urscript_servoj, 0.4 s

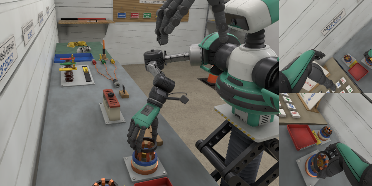R joints 84 30 -86 112 49 -68 56, 466 46 110, 0 1 -100, 86 51 1, 76, tips 15 0 126, 21 91 126, 4 91 125, -12 88 122, -28 90 109. L joints 114 49 -45 79 77 -115 16, 481 317 526, -1 -1 -100, -98 17 0, 96, tips 15 12 123, 21 -106 124, 4 -106 125, -13 -107 122, -28 -104 102. Torso joints 255. Base. Camera 700 700 591, -28 -88 -39, -96 29 2
servoj([1.4709, 0.5254, -1.5048, 1.9509, 0.8622, -1.1945, 0.9769]) # right
rq_move(52) # right
set_thumb([0.015, 0.000, 0.126]) # right
set_index([0.021, 0.091, 0.126]) # right
set_middle([0.004, 0.091, 0.125]) # right
set_ring([-0.012, 0.088, 0.122]) # right
set_little([-0.028, 0.090, 0.109]) # right
servoj([1.9924, 0.8564, -0.7787, 1.3829, 1.3408, -2.0053, 0.2722]) # left
rq_move(0) # left
set_thumb([0.015, 0.012, 0.123]) # left
set_index([0.021, -0.106, 0.124]) # left
set_middle([0.004, -0.106, 0.125]) # left
set_ring([-0.013, -0.107, 0.122]) # left
set_little([-0.028, -0.104, 0.102]) # left
set_torso([0.255])
set_base([0.000, 0.000, 0.0000])

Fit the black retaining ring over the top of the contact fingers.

servoj([1.4428, 0.5221, -1.5215, 1.9382, 0.8251, -1.1723, 0.9826]) # right
rq_move(92) # right
set_thumb([0.015, 0.010, 0.127]) # right
set_index([0.021, 0.087, 0.127]) # right
set_middle([0.004, 0.086, 0.125]) # right
set_little([-0.028, 0.091, 0.109]) # right
set_base([0.000, 0.000, -0.0002])
